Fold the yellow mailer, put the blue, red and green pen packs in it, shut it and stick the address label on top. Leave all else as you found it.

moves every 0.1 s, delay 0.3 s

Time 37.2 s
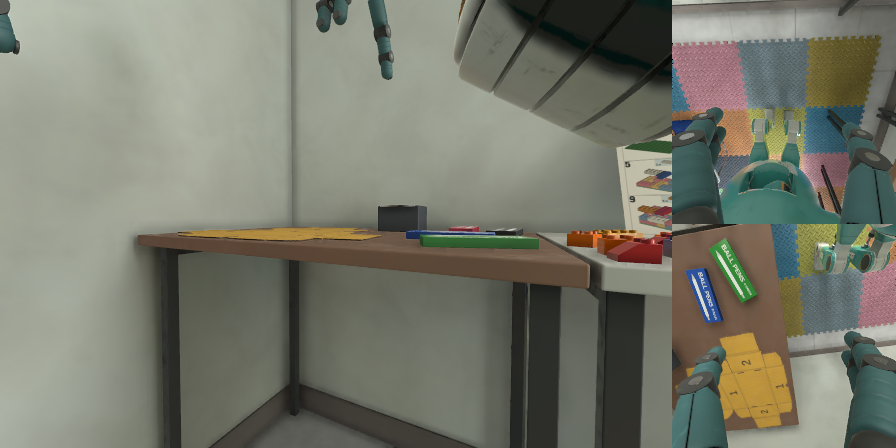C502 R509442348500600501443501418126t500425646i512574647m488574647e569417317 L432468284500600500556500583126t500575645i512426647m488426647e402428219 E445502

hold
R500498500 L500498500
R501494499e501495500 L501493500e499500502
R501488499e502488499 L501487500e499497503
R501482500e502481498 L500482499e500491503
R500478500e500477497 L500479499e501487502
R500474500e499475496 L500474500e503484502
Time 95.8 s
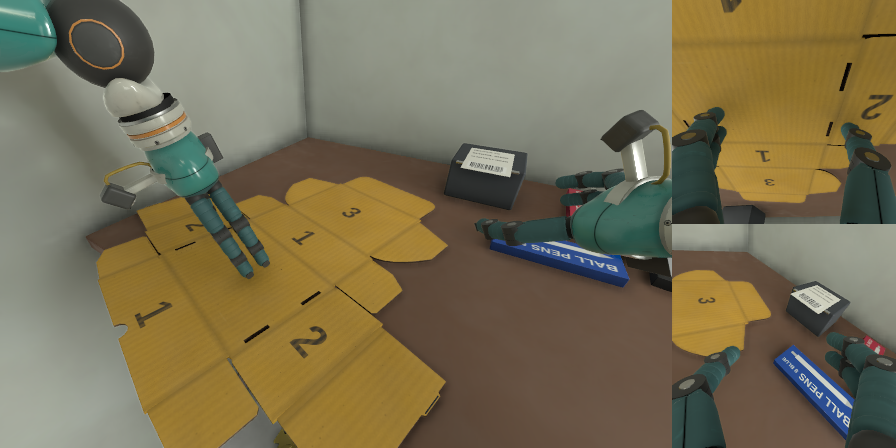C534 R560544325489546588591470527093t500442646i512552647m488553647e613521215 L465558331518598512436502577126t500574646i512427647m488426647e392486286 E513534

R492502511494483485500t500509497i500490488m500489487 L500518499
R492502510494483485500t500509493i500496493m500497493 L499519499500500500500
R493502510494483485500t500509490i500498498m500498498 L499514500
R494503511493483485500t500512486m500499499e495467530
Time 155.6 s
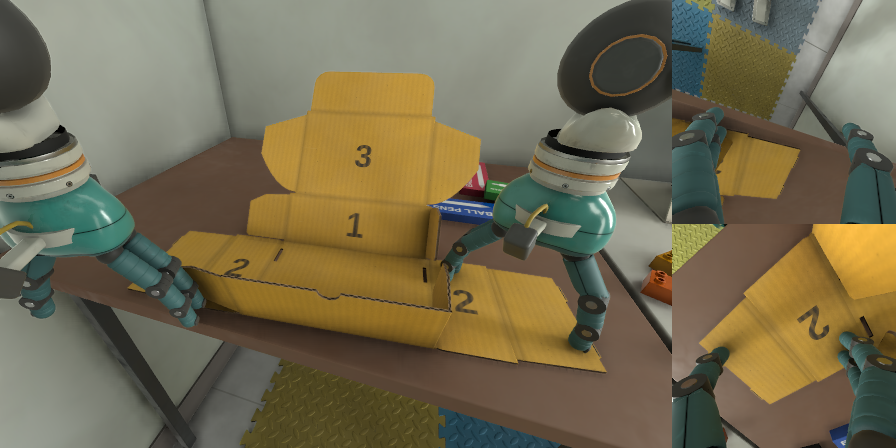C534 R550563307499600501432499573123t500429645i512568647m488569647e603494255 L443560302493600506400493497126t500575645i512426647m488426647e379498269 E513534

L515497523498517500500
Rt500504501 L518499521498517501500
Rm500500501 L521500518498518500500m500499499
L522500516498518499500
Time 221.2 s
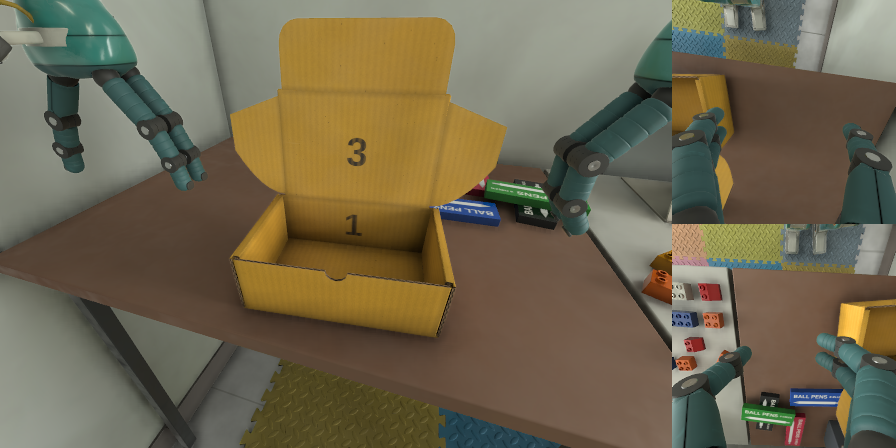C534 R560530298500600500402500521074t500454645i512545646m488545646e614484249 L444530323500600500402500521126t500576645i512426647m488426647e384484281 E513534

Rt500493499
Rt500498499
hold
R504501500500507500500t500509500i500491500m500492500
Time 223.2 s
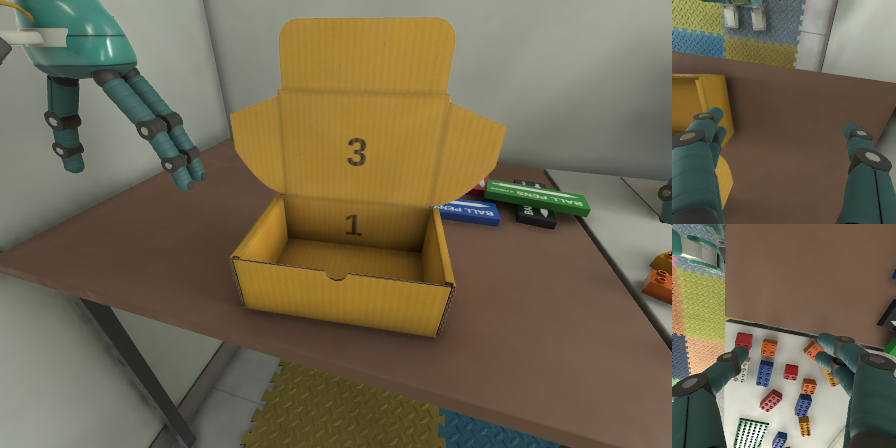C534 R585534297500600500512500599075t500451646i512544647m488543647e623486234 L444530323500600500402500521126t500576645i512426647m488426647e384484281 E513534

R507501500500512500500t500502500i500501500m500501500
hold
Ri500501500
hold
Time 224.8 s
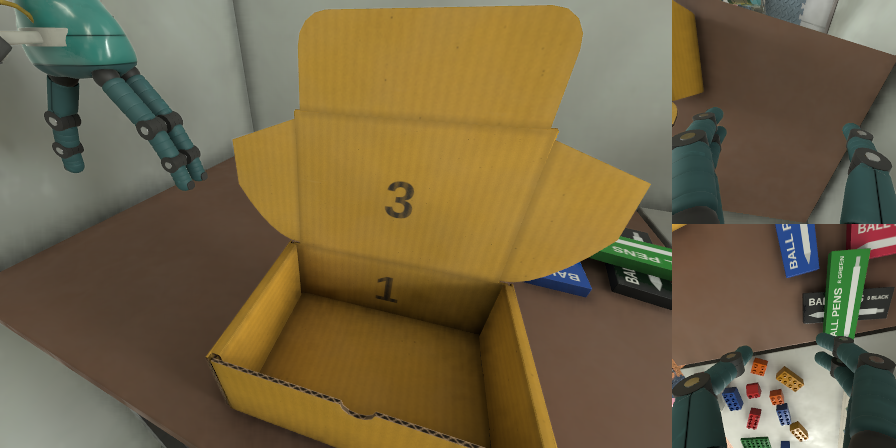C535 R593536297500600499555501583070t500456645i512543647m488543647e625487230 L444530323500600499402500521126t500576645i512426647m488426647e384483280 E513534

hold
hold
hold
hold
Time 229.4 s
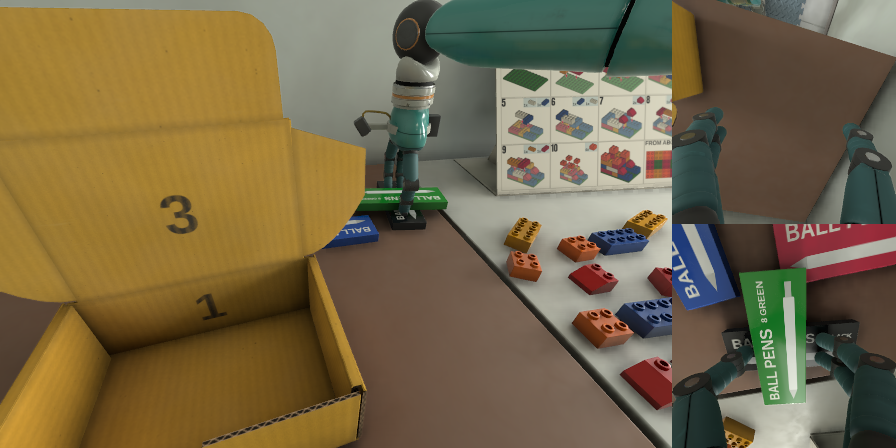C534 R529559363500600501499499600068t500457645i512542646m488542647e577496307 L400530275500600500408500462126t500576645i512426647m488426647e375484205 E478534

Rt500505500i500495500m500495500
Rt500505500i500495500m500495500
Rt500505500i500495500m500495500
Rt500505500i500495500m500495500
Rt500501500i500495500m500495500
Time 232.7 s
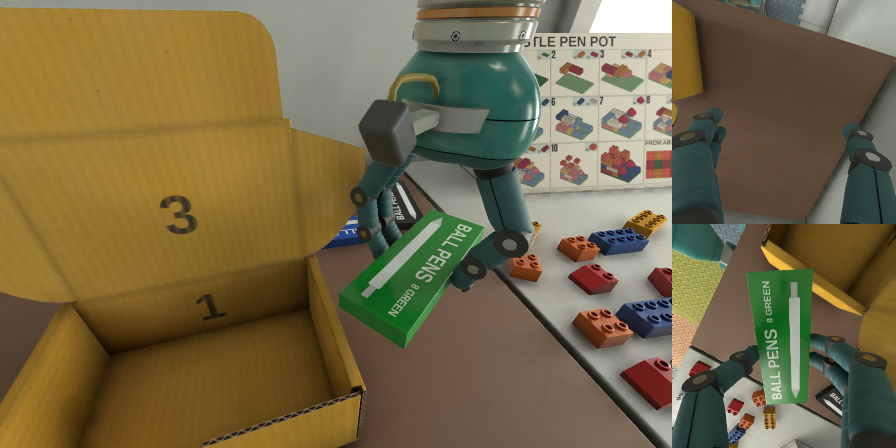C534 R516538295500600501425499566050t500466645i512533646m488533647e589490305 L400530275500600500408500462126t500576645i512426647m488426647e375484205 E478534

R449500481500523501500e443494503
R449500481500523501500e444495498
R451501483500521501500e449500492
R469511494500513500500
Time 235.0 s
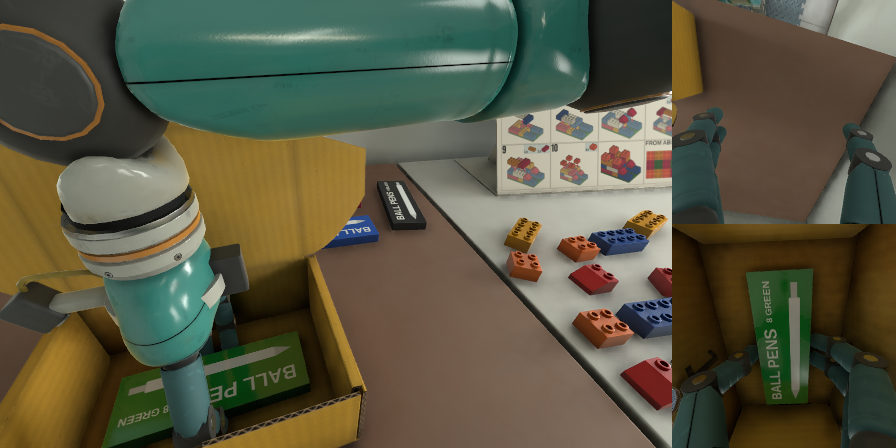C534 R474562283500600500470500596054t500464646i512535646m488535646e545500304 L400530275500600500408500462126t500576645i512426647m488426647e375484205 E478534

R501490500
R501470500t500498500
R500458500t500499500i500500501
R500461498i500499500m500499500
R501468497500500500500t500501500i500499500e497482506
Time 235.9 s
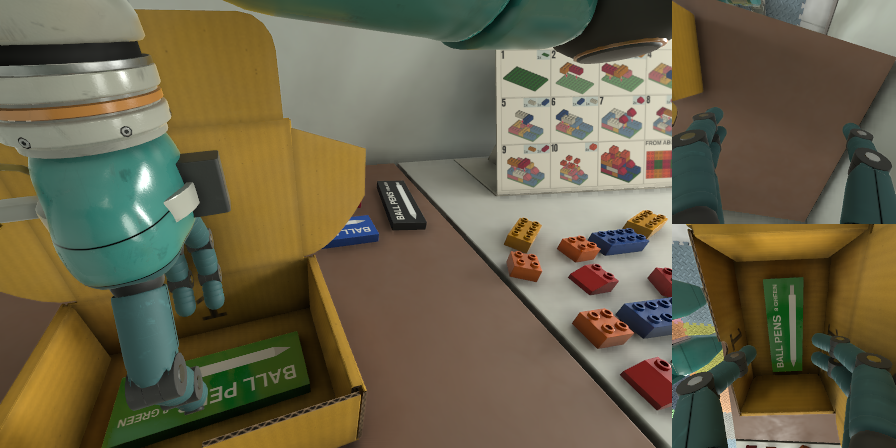C534 R475544282500600501470499596061t500460646i512538646m488538646e544492307 L400530275500600500408500462126t500576645i512426647m488426647e375484205 E478534

hold
hold
R520497508502491497500t500495500i500505500m500505500
R541493516504482495500e532479511
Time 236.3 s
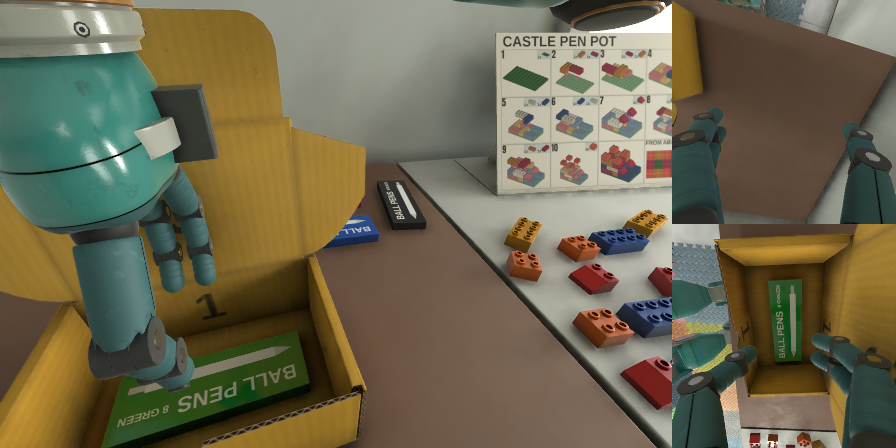C534 R475538282500600501470499596060t500461646i512538646m488538646e544488308 L400530275500600500408500462126t500576645i512426647m488426647e375484205 E478534

R549491520504479494500e540469512
R549491519504479494500e540473509
R548492519504479494500
R548492519504479493500
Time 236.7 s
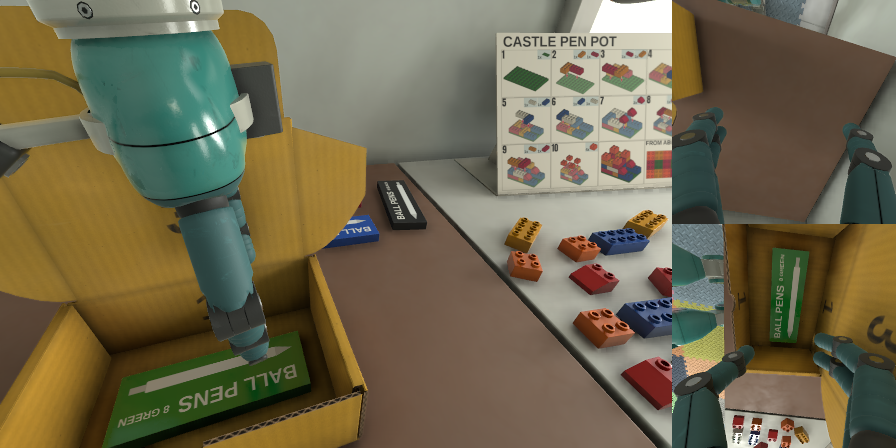C534 R486536286504600505454497589068t500457646i512542646m488542646e550484310 L400530275500600500408500462126t500576645i512426647m488426647e375484205 E478534

R548490519504479493500
R548492519504479494500
R542495523504482495500
R534498530503486495500
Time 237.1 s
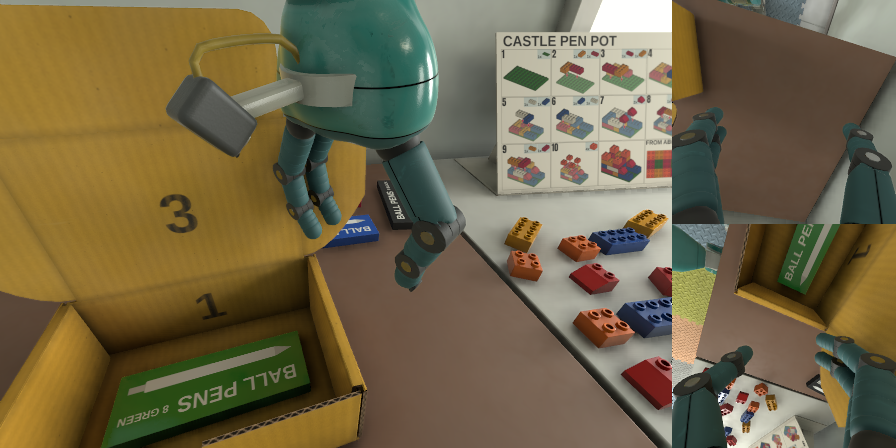C534 R507532295510598514428497570069t500456646i512543646m488543646e569474313 L400530275500600500408500462126t500576645i512426647m488426647e375484205 E478534

R521503540501492497500
R510508548
R505511552
R503511552
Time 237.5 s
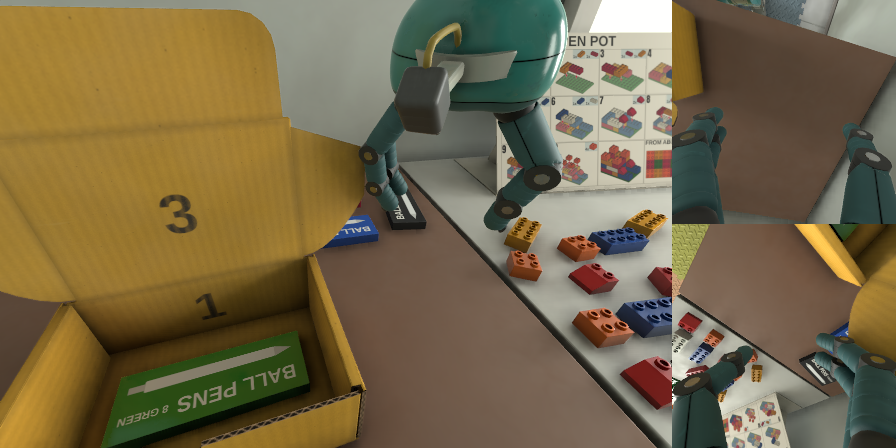C534 R524530307513597522414500550069t500456646i512543646m488543646e588468310 L400530275500600500408500462126t500576645i512426647m488426647e374484205 E478534

R497510550501495500500
R489508549501490500500
R481507548501486500500
R477507547501483500500
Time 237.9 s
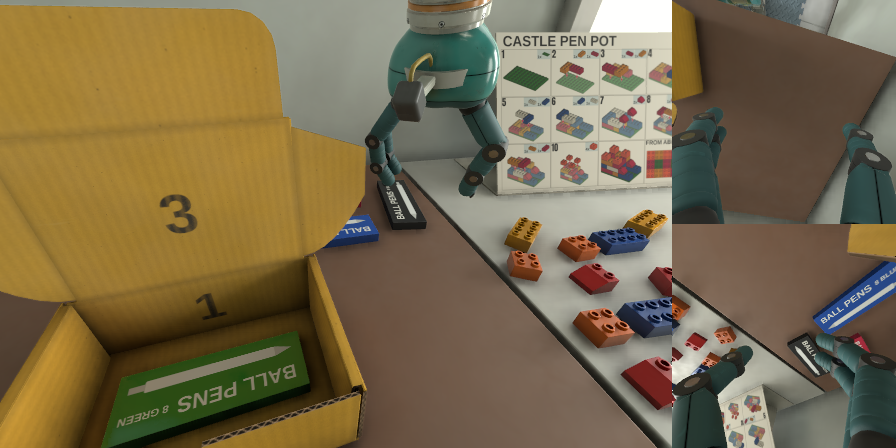C534 R526534329513597522413500549070t500456646i512543646m488543646e593468308 L400530275500600500408500462126t500576645i512426647m488426647e375484205 E478534

R477507547501482500500
R477507547501482501500
R476506547501481501500
R476506547501481500500
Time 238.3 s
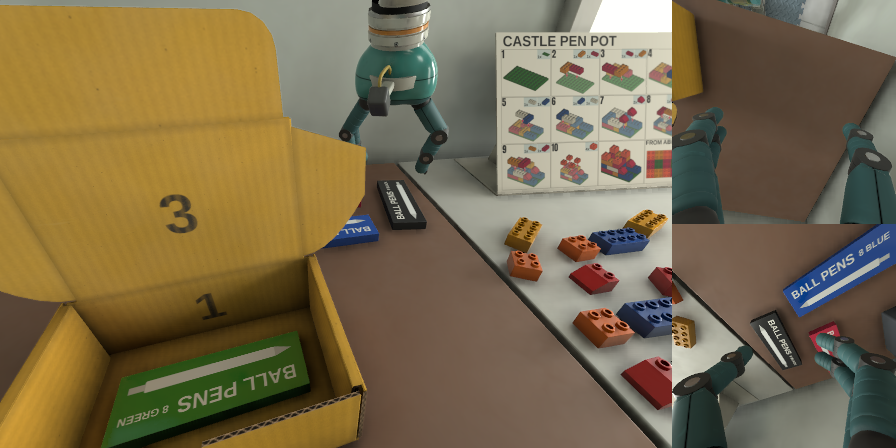C534 R519538350508597524404501529070t500456646i512543646m488543646e585471310 L400530275500600500408500462126t500576645i512426647m488426647e375483205 E478534

R477506546500482500500
R477505543500484501500
R484503528501489501500
R493501510
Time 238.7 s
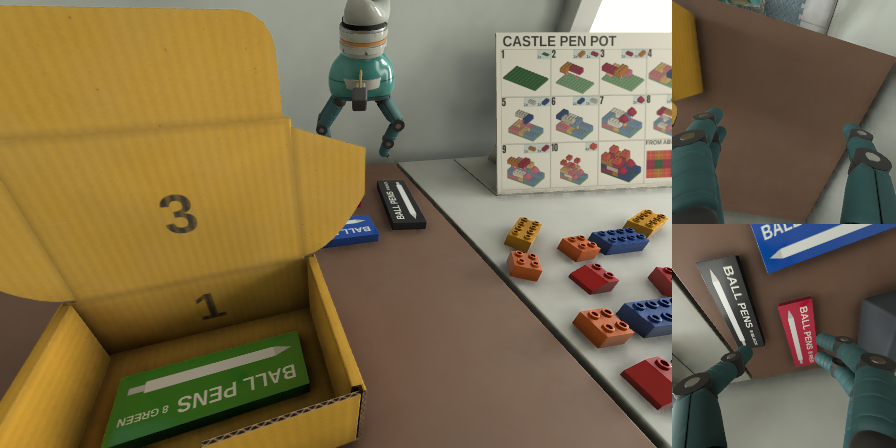C534 R509541370501597525400501502070t500456646i512543646m488543646e571475313 L400530275500600500408500462126t500576645i512426647m488426647e375483205 E478534

hold
hold
hold
hold
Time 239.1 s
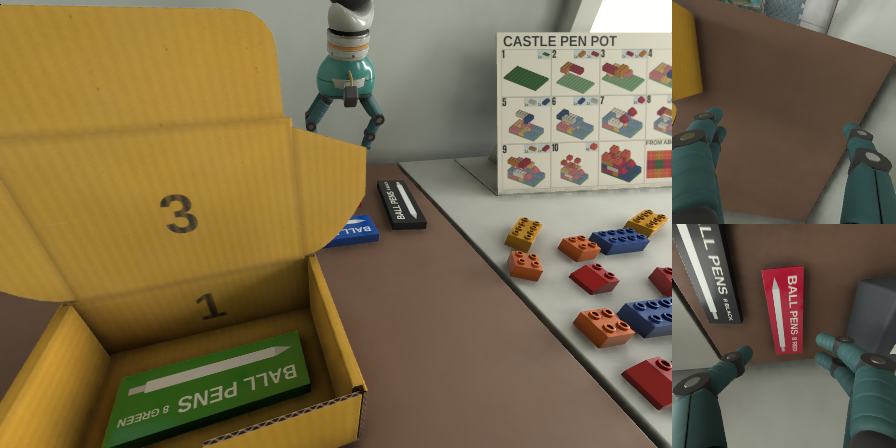C534 R504542380497597525401500489070t500456646i512543646m488543646e557477313 L400530275500600500408500462126t500576645i512426647m488426647e375484205 E478534

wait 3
R497517502500498500500
R494534505500497499500
R494542506
R496538506501499500500
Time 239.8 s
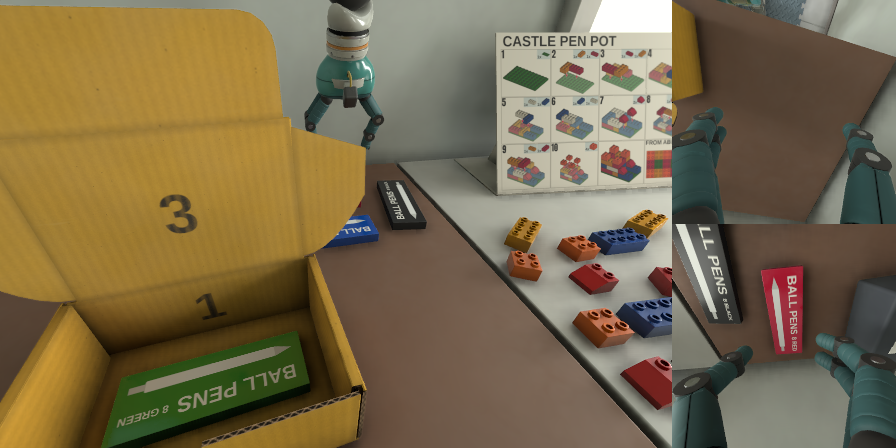C534 R504542380497597526401500489070t500456646i512543646m488543646e558477313 L400530275500600500408500462126t500576645i512426647m488426647e375484205 E478534

R499528503
R500516501
R500506501
hold
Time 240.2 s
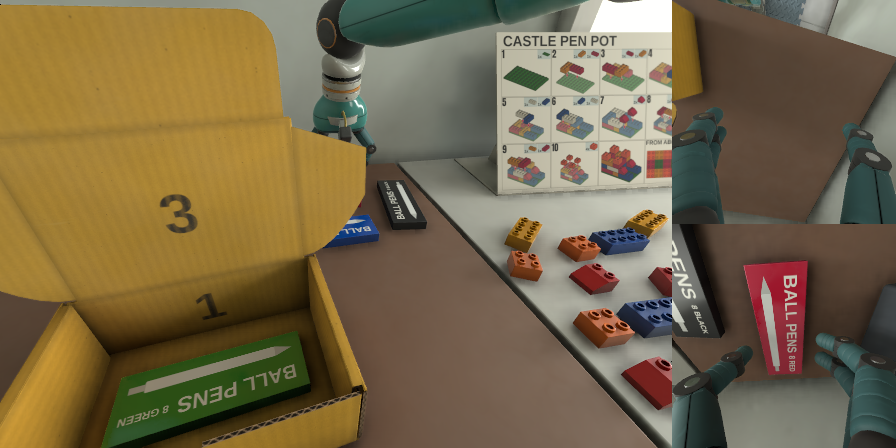C534 R502558382497597525401500486070t500456646i512543646m488543646e548485310 L400530275500600500408500462126t500576645i512426647m488426647e375483205 E478534

hold
Rt500504500i500495501m500496500
Rt500505500m500495500
Rt500505500i500495500m500495500
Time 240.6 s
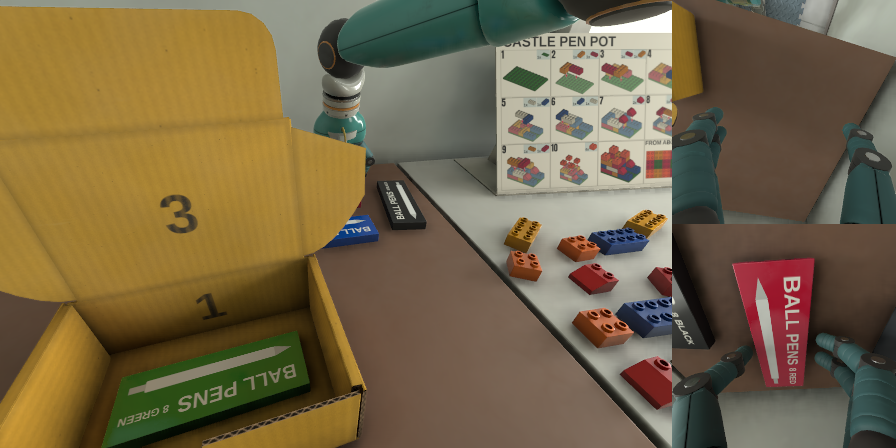C534 R502562383497597526401500486070t500456646i512543646m488543646e546487309 L400530275500600500408500462126t500576645i512426647m488426647e375484206 E478534

Rt500505500i500495500m500495500
Rt500505500i500495500m500495500
Rt500505500i500495500m500495500
Rt500505500m500495500
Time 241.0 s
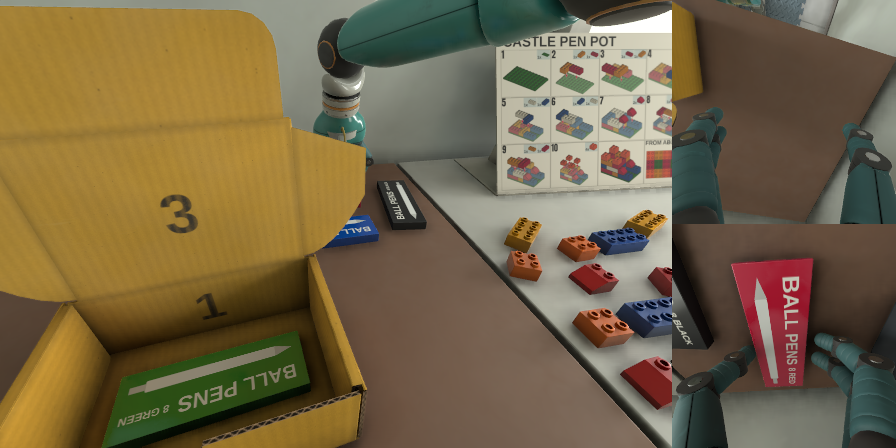C534 R501562383496597526401500486062t500461646i512541646m488538646e546487309 L400530275500600500408500462126t500576645i512426647m488426647e375484206 E478534

Rt500501500i500495500m500495500
Rm500501500
Ri500495500m500501500
hold
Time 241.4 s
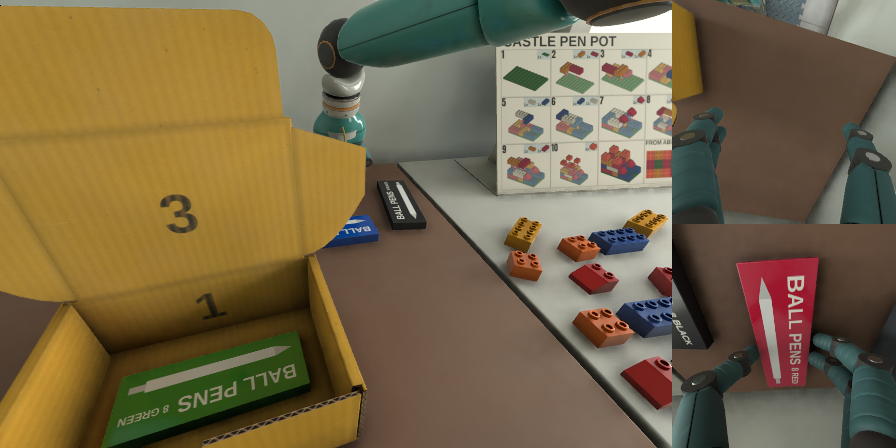C534 R501562383496597526401500486055t500465646i512539646m488534647e546487309 L400530275500600500408500462126t500576645i512426647m488426647e375484206 E478534

Rt500503499i500498500m500497499
Rt500507499i500496500m500494499
Rt500511498i500493500m500491499
Ri500492499
Rt500509498i500492499m500489499
Rt500509498i500492499
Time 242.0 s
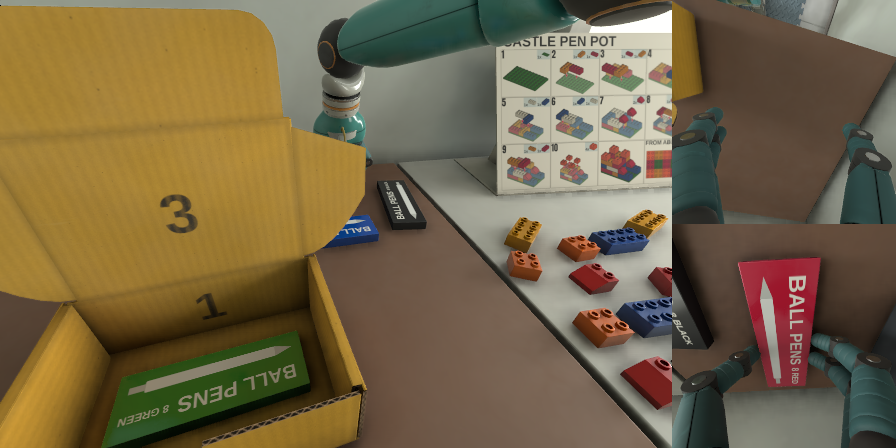C534 R501562383496597526401500486053t500466645i512537646m488535646e546487309 L400530275500600500408500462126t500576645i512426647m488426647e375484206 E478534

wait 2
R501479498e512485506
R502458495
R504449491500502500500
R507459484499504500500
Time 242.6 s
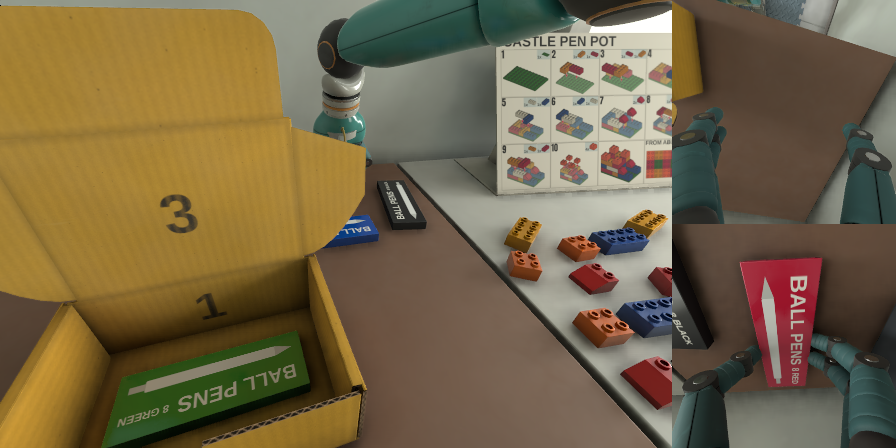C534 R502561382496597526401500486050t500467645i512535646m488534647e546487309 L400530275500600500408500462126t500576645i512426647m488426647e375483205 E478534

R513473473499510500500
R519486461500515500500
R524494454500517500500e543491498
R525494453499518500500e538491496
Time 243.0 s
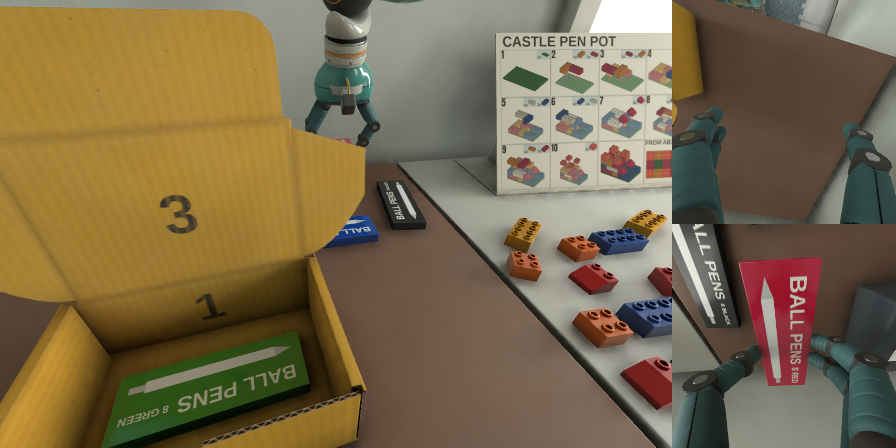C534 R504542377498596526400500491050t500467645i512534646m488534647e558477313 L400530275500600500408500462126t500576645i512426647m488426647e375484205 E478534

R524494453499518500500e533492495
R523494453499518500500
R524494453499519500500
R524494453499518500500
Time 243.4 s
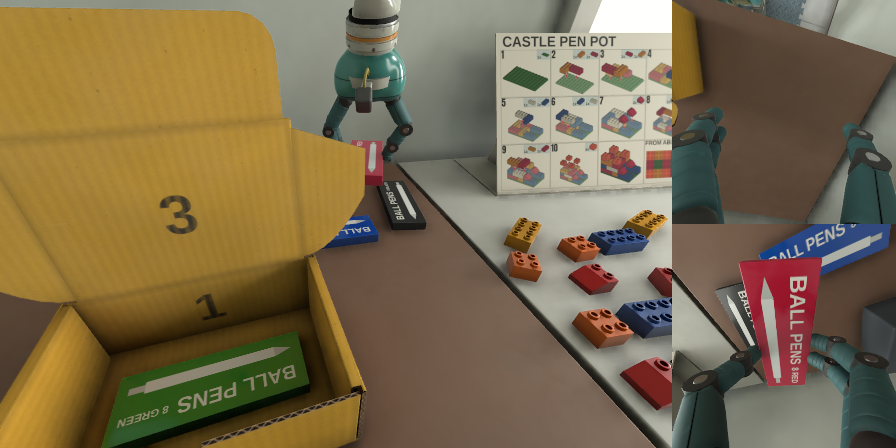C534 R514538358504596526401500516050t500467645i512534646m488534647e576473312 L400530275500600500408500462126t500576645i512426647m488426647e375484205 E478534

R519493452499515500500
R513492452499512500500
R505491450499507499500
R498491449e498496501
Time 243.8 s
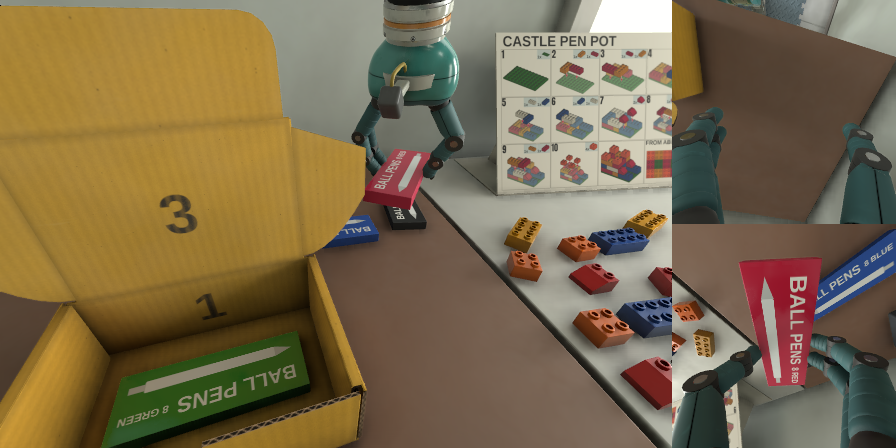C534 R524535337511596524409500541050t500467645i512534646m488534647e589470309 L400530275500600500408500462126t500576645i512426647m488426647e375484205 E478534

R495490448e492496503
R493490449e486499505
R483495457499506500500e470505510
R470501467500513500500e452501513
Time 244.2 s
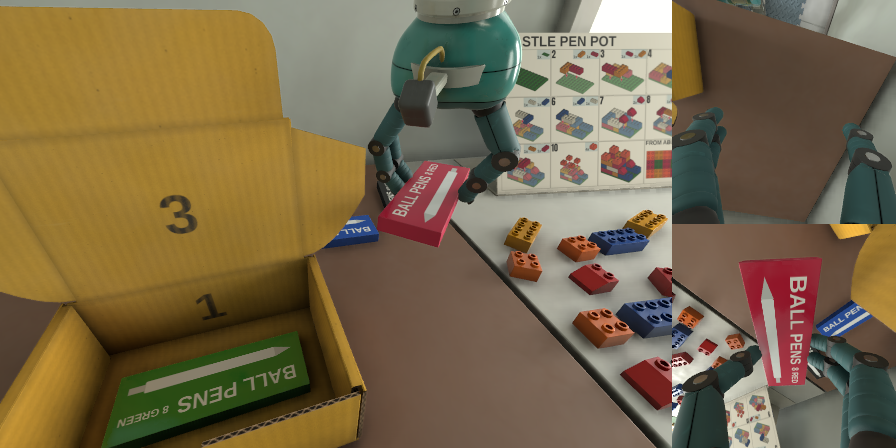C534 R526531315513596523413500549050t500467645i512534646m488534647e592469308 L400530275500600500408500462126t500576645i512426647m488426647e375484205 E478534

R459506473500517500500e439496512
R453507477500520500500e435495507
R453509478500521500500e437502502
R453509479500521500500e439498497
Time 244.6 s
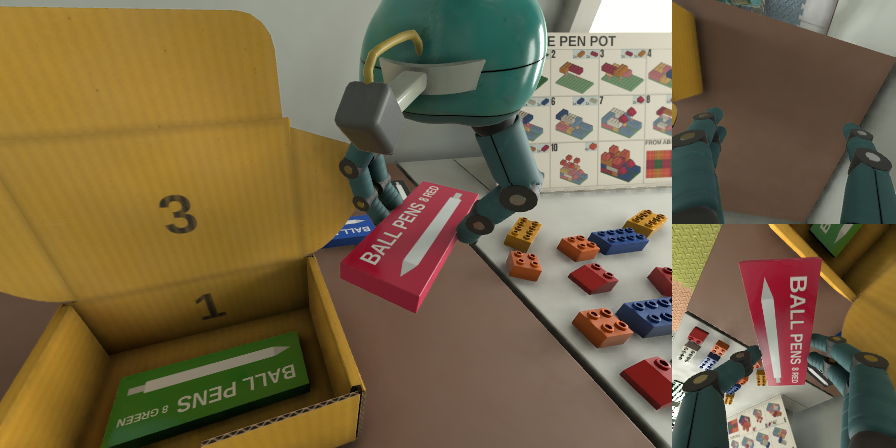C534 R516530298516596522419500559050t500467645i512534646m488534647e579469312 L400530275500600500408500462126t500576645i512426647m488426647e375484205 E478534

R453509479500521500500e443499493
R452508479500522501500e447506488
R452509478500521501500e451512485
R455510480501520501500e455512482
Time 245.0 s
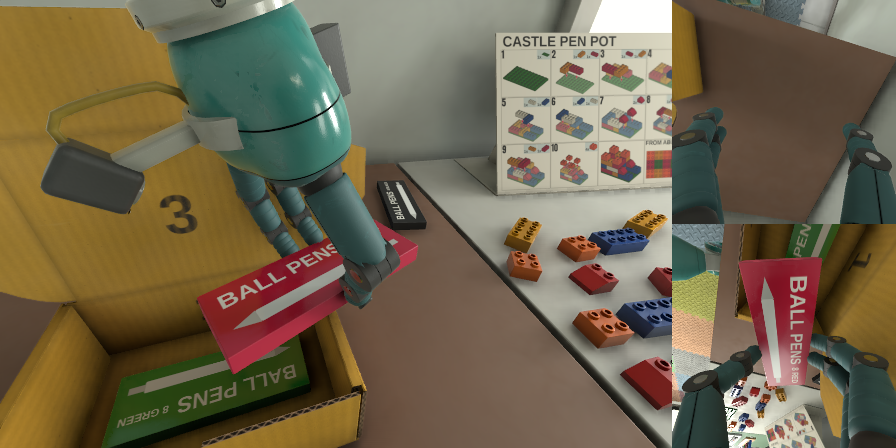C534 R496534288522596515442501581050t500467645i512534646m488534647e552468313 L400530275500600500408500462126t500576645i512426647m488426647e375484205 E478534

R469515490501513501500
R486521503
R497525508
R499525507
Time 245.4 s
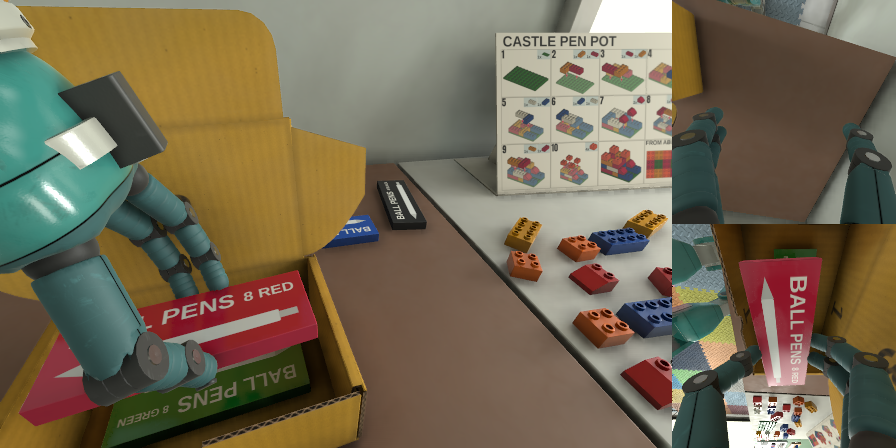C534 R476538279526596508469500595050t500467645i512534646m488534647e530472306 L400530275500600500408500462126t500576645i512426647m488426647e375484205 E478534

R499524505
R499524504
R499520502
R500516501
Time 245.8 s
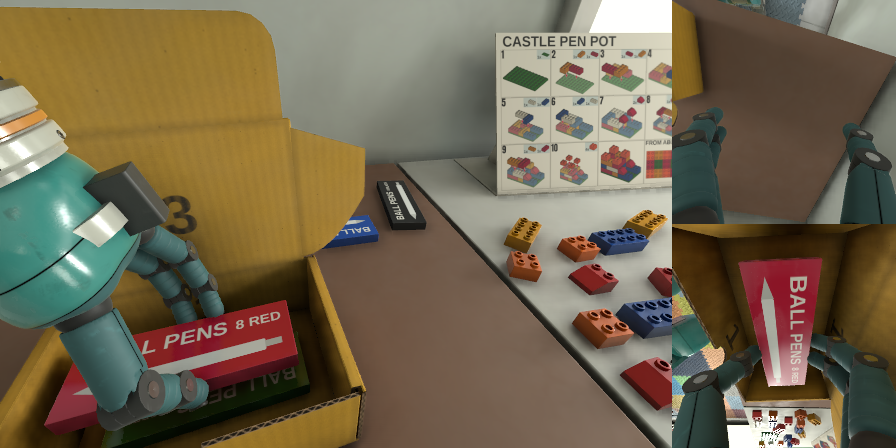C534 R474549282525596508470500595050t500467645i512534646m488534647e527478304 L400530275500600500408500462126t500576645i512426647m488426647e375484205 E478534

R500509500
hold
hold
hold
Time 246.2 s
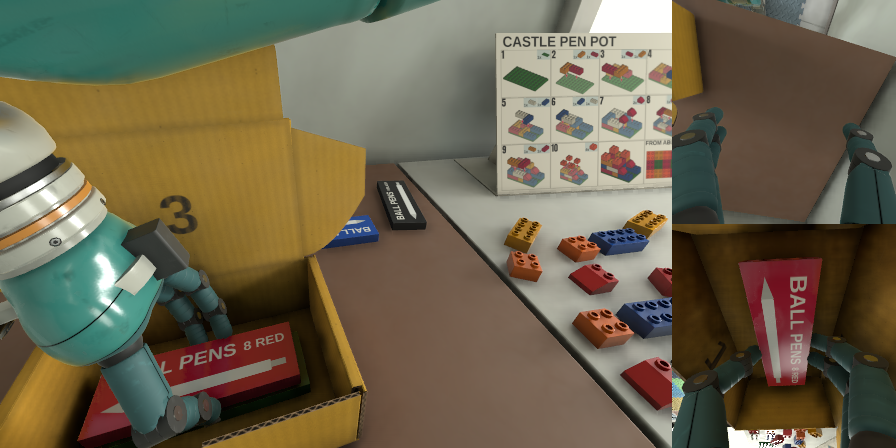C534 R473557283525596508470500595050t500467645i512534646m488534647e527483303 L400530275500600500408500462126t500576645i512426647m488426647e375484205 E478534

Rt500505499i500497500m500494499
Rt500501500i500499500m500499500
Rt500499500i500501500m500501500
Rt500497500i500503500m500503500
Rt500496500i500504500m500504500
Rm500503500
Rt500497500i500501500
hold
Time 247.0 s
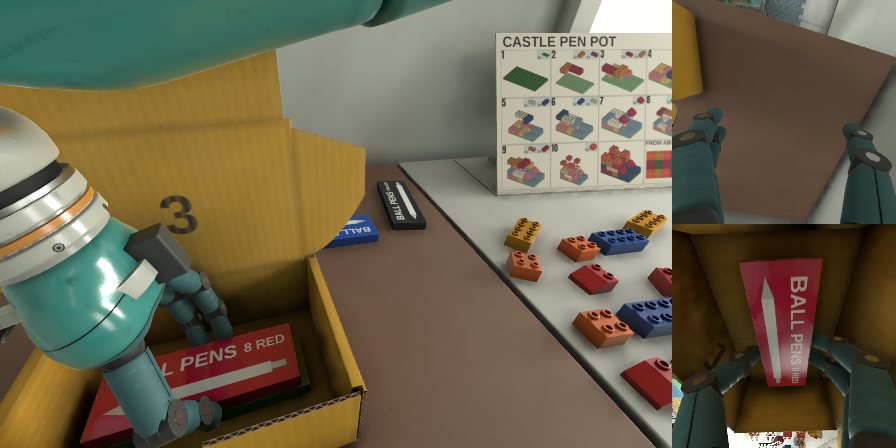C534 R473557283525596508470500595054t500465645i512536646m488536647e527483303 L400530275500600500408500462126t500576645i512426647m488426647e375484205 E478534

R500494501
R500483501
R500473500
R500470498e500481504
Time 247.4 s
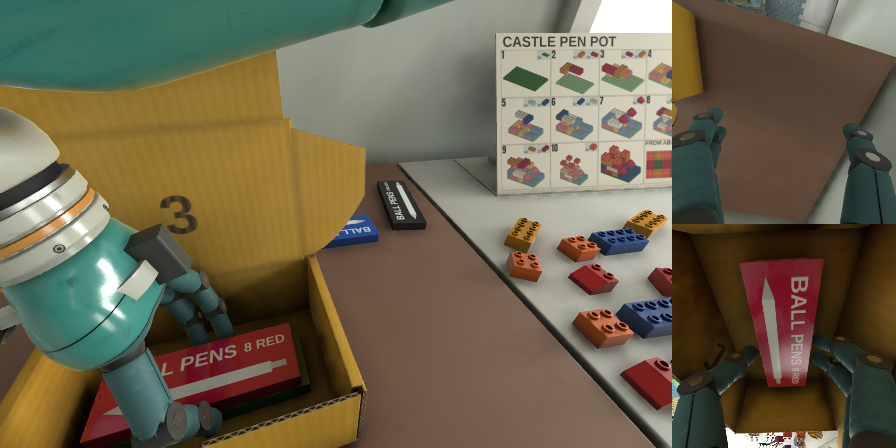C534 R474557283525596508470500595060t500462645i512539646m488538647e527483303 L400530275500600500408500462126t500576645i512426647m488426647e375484205 E478534

R501469497e500480504
R501469497e500482503
R501475497e500486502
R500487498
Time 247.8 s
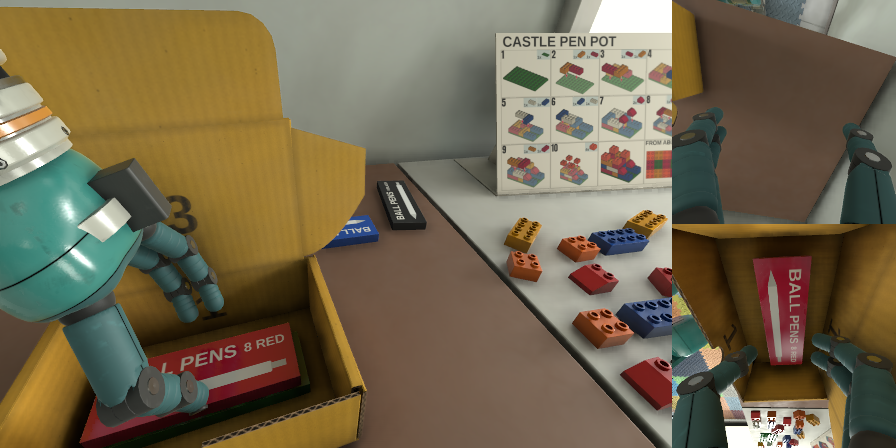C534 R474546282525597508470500595060t500461645i512539646m488538647e527478304 L400530275500600500408500462126t500576645i512426647m488426647e375484205 E478534

hold
hold
R523501504498501504500t500496500i500503500m500503500
R547501506497501508500t500495500i500504500m500505500
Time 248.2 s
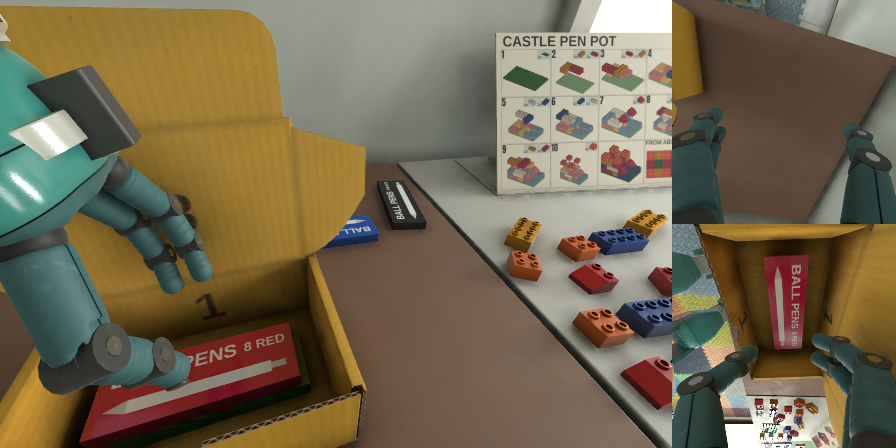C534 R474537281525597508470500595060t500461645i512539646m488538647e527472305 L400530275500600500408500462126t500576645i512426647m488426647e375484205 E478534

R558500508497501510500t500495500m500504500
R558500507496501509500
R556500506496501509500
R554501508497501509500
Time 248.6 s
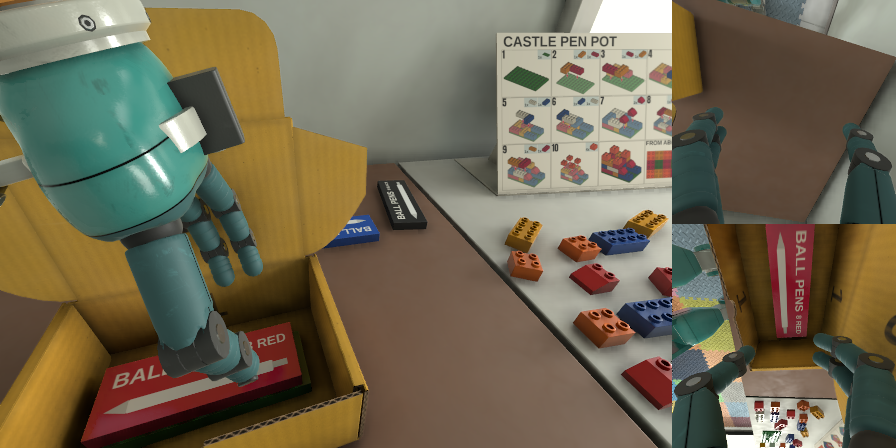C534 R487537283517598506471500596066t500458645i512541646m488541647e540472310 L400530275500600500408500462126t500576645i512426647m488426647e375483205 E478534

R550501516497503507500
R543501526498504504500
R533500537499505502500e548485484
R527500546499506501500
